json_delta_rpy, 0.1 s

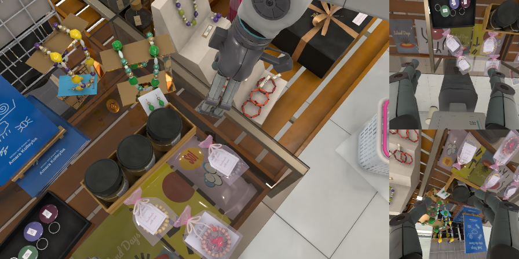R 555 -355 203, 17 24 -96, -53 84 12, 82, tips 0 -52 146, 12 47 147, -12 47 147. L 487 53 241, 0 0 -100, 0 -100 0, 126, tips 0 75 145, 12 -74 147, -12 -74 147. Camera 396 -119 742, 23 -27 -94, -74 -67 1

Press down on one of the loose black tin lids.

{"right": {"position": {"x": 9.9, "y": 12.5, "z": -12.3}, "rotation": {"roll": 1.2, "pitch": -1.3, "yaw": 3.7}, "grip": 0.60, "thumb": {"thumb_x": 0.0, "thumb_y": 9.1, "thumb_z": 0.4}, "index": {"index_x": 0.0, "index_y": -6.8, "index_z": 0.1}, "middle": {"middle_x": 0.0, "middle_y": -6.8, "middle_z": 0.1}}}
